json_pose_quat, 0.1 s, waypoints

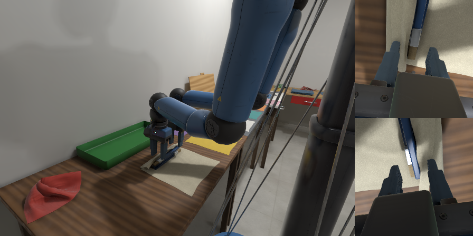R 425 -51 62, 0 1 -100, 100 0 0, 40. L 423 81 61, 0 0 -100, -100 0 0, 41. Base. Camera -2 626 456, 50 -80 -32, -84 -54 4
{"right": {"position": [0.425, -0.051, 0.062], "rotation": [0.001, -0.706, -0.708, -0.004], "gripper": 0.040}, "left": {"position": [0.423, 0.081, 0.061], "rotation": [0.002, -0.708, 0.706, -0.001], "gripper": 0.041}, "base": [0.000, 0.000, 0.000]}

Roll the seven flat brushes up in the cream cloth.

{"right": {"position": [0.425, -0.051, 0.061]}, "left": {"position": [0.424, 0.081, 0.060]}}
